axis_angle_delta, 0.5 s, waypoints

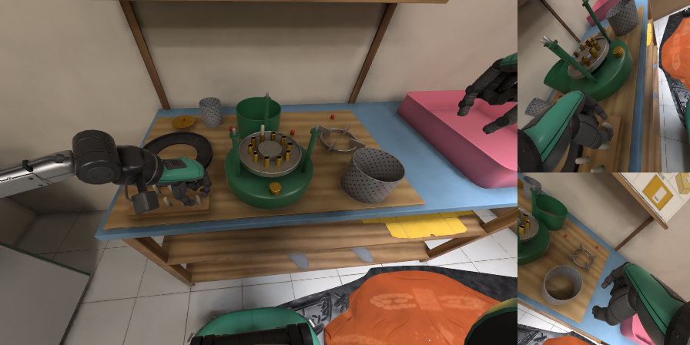R 401 -432 272, -1 0 -100, 100 -1 -1, 24, tips 15 20 125, 15 73 126, 7 43 74, -10 40 66, -21 39 59. L 414 112 63, 0 0 -100, -61 79 0, 10, tips 15 -29 124, 15 -64 125, 6 -44 74, -10 -41 66, -21 -39 59. Base. Head -6 40. Camera 149 -6 447, 66 -8 -75, -10 -100 2

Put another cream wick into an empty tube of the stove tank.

right position: 0.0 -0.1 0.0; rotation: 0.97 0.19 -0.13 0.2; gripper: 2.4; thumb: 0.0 0.0 0.0; index: 0.0 0.0 0.0; middle: 0.0 0.0 0.0; ring: 0.0 0.0 -0.1; little: 0.0 0.0 -0.1
left position: 0.0 0.2 0.0; rotation: 0.14 0.08 0.99 0.6; gripper: 0.3; thumb: 0.0 -0.5 0.0; index: 0.0 0.5 0.0; middle: 0.0 0.0 0.0; ring: 0.0 0.0 -0.1; little: 0.0 0.0 -0.1
base: 0.0 0.0 0.0
head: -0.1 -0.1
